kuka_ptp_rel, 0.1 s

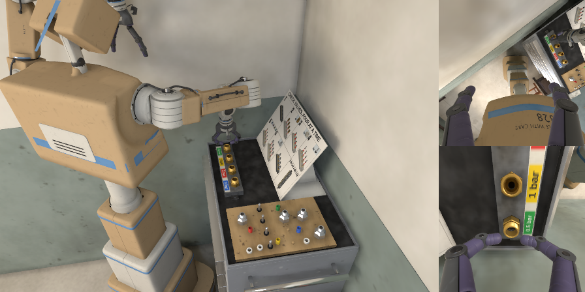R joints 78 33 -107 83 -56 -10 19, 443 -254 63, 15 9 -98, -50 87 1, 29, tips 0 -24 132, 0 21 131. L joints 167 -5 -127 87 -42 79 -79, 296 60 535, 0 0 -100, 0 -100 0, 126, tips 0 75 146, 0 -74 147. Torso joints 756. Base. Camera -552 -729 941, 69 36 -63, 42 -91 -6

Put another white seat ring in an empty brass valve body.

R: GRIP(27.4)
